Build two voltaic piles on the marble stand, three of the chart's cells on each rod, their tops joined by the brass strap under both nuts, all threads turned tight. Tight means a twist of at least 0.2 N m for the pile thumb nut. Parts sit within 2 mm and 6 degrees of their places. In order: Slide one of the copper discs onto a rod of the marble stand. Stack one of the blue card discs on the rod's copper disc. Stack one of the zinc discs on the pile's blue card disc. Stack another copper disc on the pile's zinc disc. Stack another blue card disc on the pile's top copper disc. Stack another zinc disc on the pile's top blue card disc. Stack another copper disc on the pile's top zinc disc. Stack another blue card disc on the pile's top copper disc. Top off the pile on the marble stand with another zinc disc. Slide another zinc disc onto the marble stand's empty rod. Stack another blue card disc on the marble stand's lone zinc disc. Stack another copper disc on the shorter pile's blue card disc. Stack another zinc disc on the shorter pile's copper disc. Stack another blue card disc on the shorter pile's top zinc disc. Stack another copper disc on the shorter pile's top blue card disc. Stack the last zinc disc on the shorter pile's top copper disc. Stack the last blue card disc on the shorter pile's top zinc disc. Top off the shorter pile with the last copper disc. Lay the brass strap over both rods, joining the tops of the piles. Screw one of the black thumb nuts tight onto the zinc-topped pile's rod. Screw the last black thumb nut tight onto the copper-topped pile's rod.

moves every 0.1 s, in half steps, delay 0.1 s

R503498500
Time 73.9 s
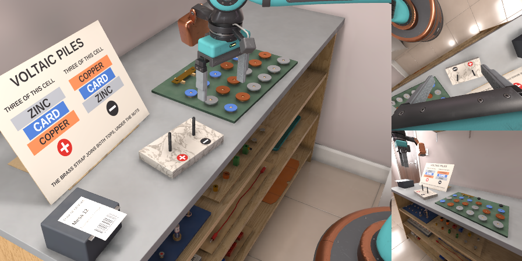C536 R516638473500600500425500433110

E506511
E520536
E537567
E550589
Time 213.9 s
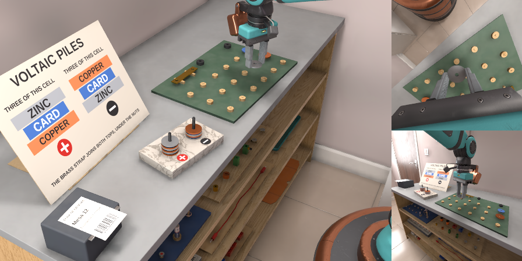C536 R544672563500600500417501445040

R406500363
R408498364
R408498364
R408500364
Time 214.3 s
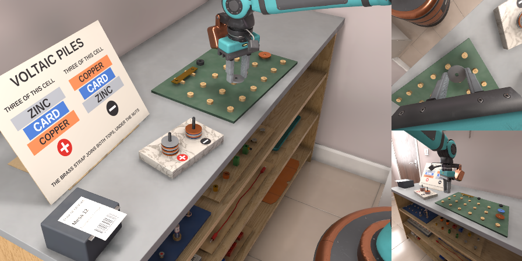C536 R527672538500600501417501445040

R408500364
R407498364
R408498364
R416502377
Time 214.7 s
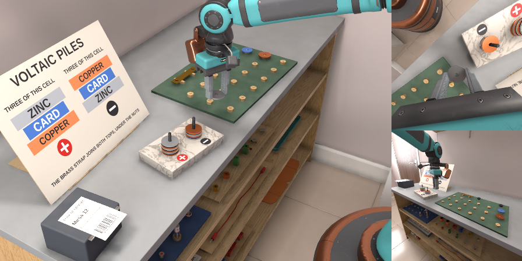C536 R514672519500600501417500445040

R430504399
R453504430
R475502462
hold
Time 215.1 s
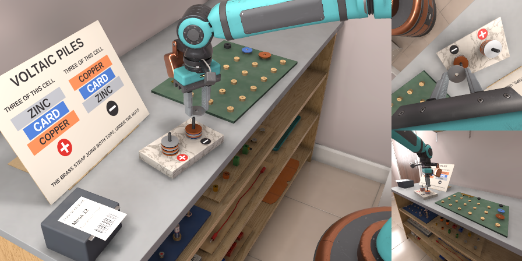C536 R501672501500600500417500445040

hold
hold
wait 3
R503498502
R505496503
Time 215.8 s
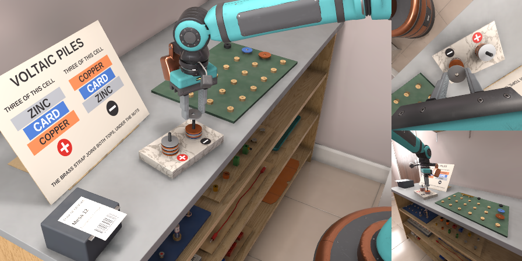C536 R500673499500600500417500445040

hold
hold
hold
R503506499
R503516499
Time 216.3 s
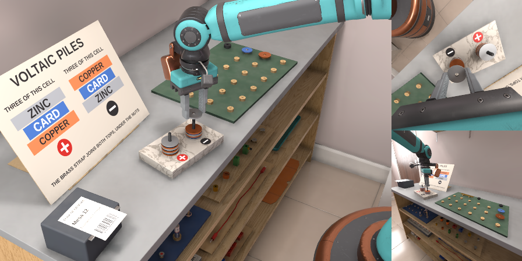C536 R500672500500600500417500445040

R503530499
R503538499
R503542499
R503538499
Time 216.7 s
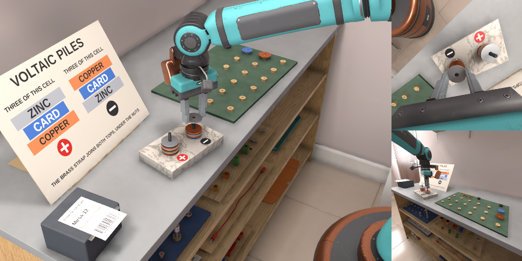C536 R500678500500600500417500445040

R503528499
R503518499
R503510499
hold
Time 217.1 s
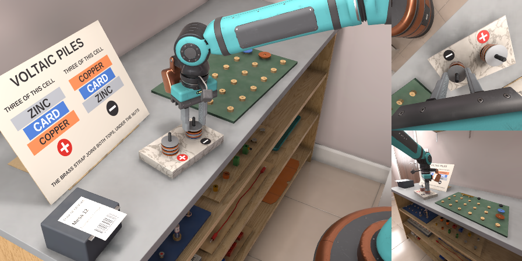C536 R500683500500600500417500445040

hold
hold
R502496501500500500518
hold
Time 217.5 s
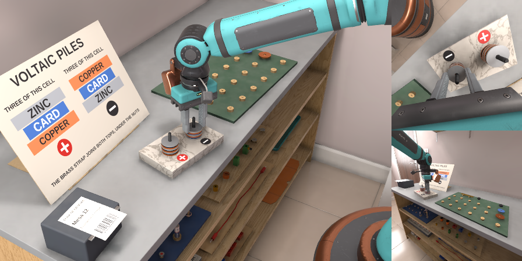C536 R500683500500600500417500445043

hold
R503496499
R503492499
R502470504
R504448515
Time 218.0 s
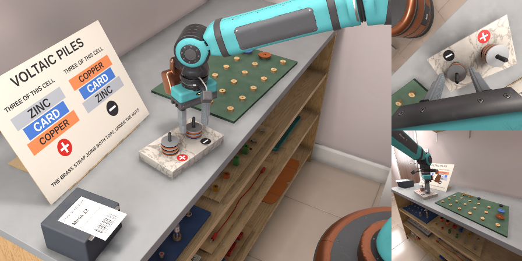C536 R500682500500600500417500445058

R511436555
R520438600
R529458637
R534476655
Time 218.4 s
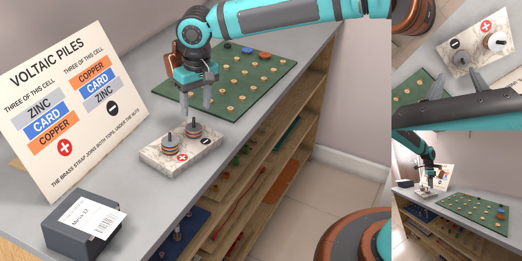C536 R502674510500600499417500445058

R539490662
R542496665503500499491
R547498665
R550498665
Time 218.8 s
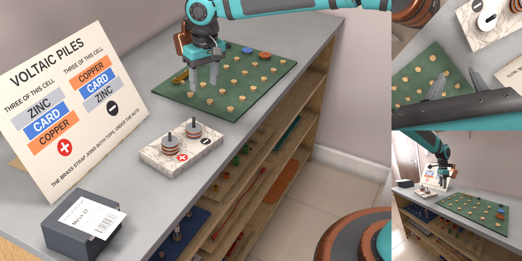C536 R508672536500600499417499445049

R553498662
R556498662
R559498661
R564498660
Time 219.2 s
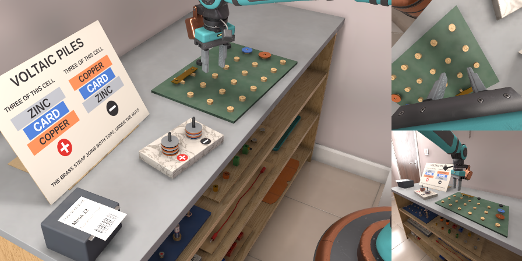C536 R516672563500600500417500445049

R567500659
R568498658
R572498656
R575498655
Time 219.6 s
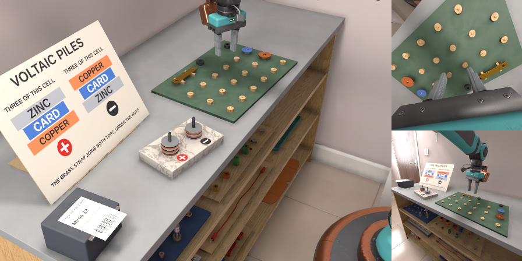C536 R526672589500600500417500445049

R579498653
R581504649
R579524641
R575548626
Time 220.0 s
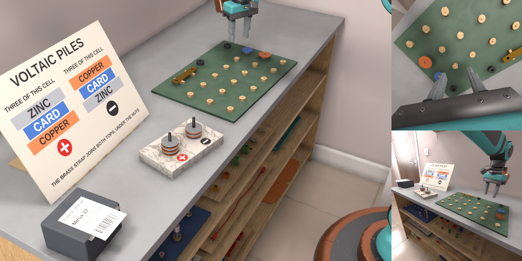C536 R541673617500600500417500445049

R555566591
R534570554
R515552522
R506528506
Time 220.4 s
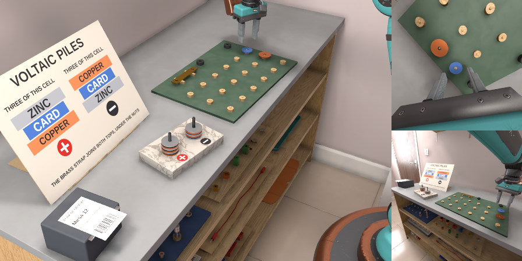C536 R548683629500600500417500445049

hold
R501500498500500500500
hold
hold
R498510499
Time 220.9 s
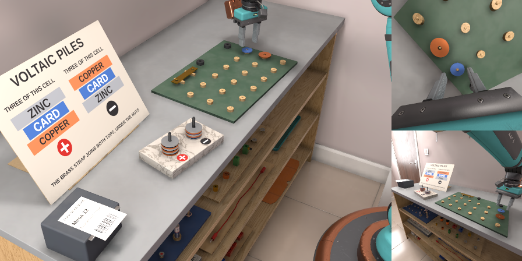C536 R548685629500600500417500445049

R498520499
R498528499
R498526499
R498520499
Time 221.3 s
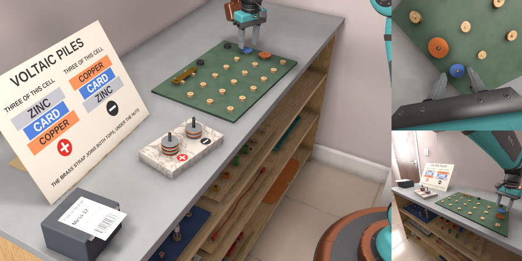C536 R548688629500600500417500445049

R499514497
R501508498
hold
hold
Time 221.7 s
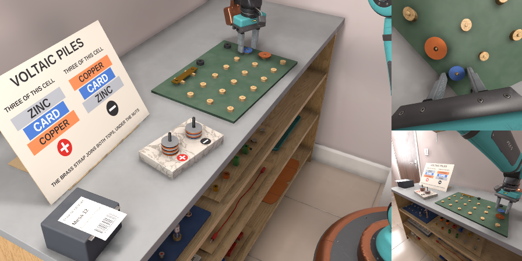C536 R548691629500600500417500445049

hold
hold
hold
R499496497
R498496496
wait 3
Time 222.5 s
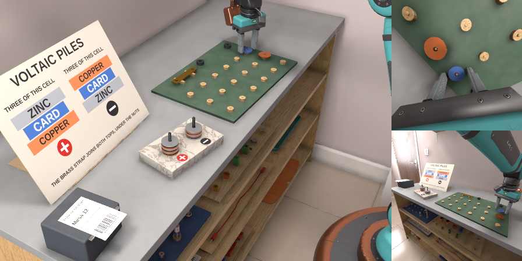C536 R547691629500600500417500445049

R501496498500500500460
R501496498500500500460
R501498498500500500466
hold
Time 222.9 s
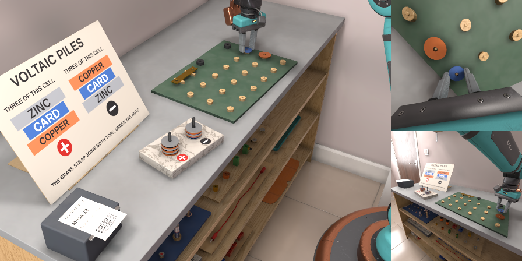C536 R547691629500600500417500445034

R501494498
R499472497
R498444492
R491408470
R481390442
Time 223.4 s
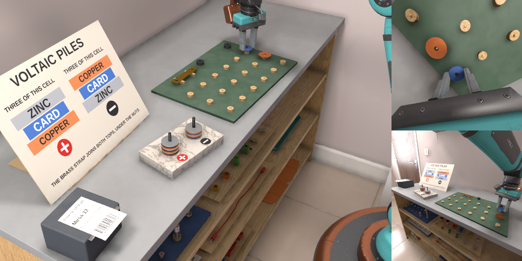C536 R547688629500600500417500445034

R466406406
R454438374
R447472352
R443488343
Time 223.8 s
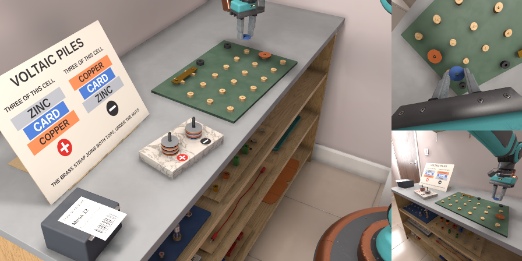C536 R541672613500600500417500445034

R443494340
R443498340
R442498342
R443498343
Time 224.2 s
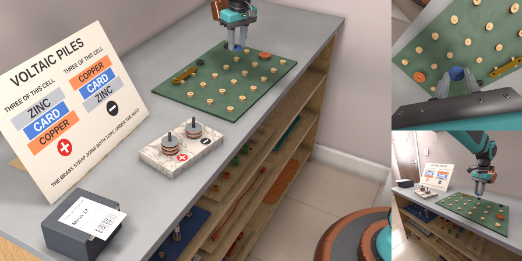C536 R532672587500600500417501445034

R443498343
R444498341
R445498341
R445498341
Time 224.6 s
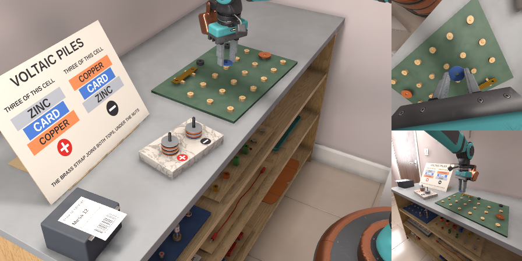C536 R522672562500600501417501445034

R445498341
R445498341
R445498341
R444498341
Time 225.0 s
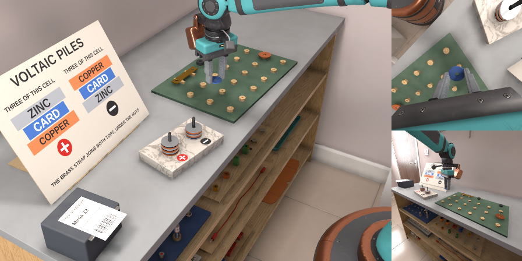C536 R514671539500600501417501445034

R445498341
R446500347
R453502368
R465502397
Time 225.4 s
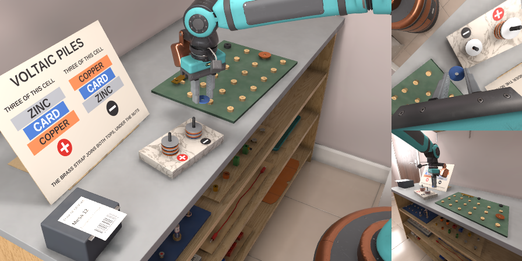C536 R504672510500600501417501445034

R479502438
hold
hold
hold
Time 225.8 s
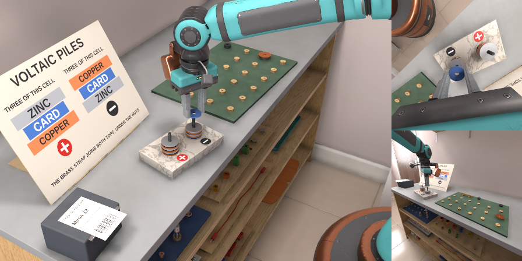C536 R500672500500600500417500445034

hold
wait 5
R504506501
R504514501
R504526501
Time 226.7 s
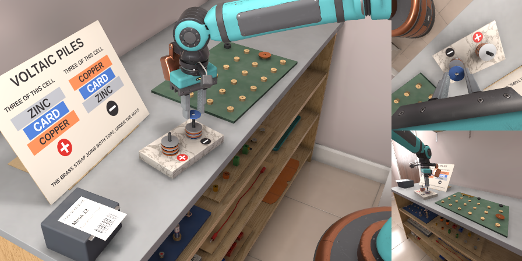C536 R500673500500600500417500445034

R502534501
R503536499
R503534499
R503526499
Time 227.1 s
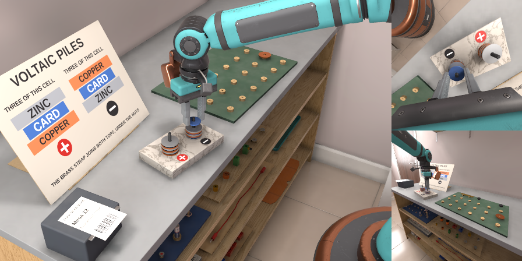C536 R500680500500600500417500445034

R503518499
hold
hold
hold
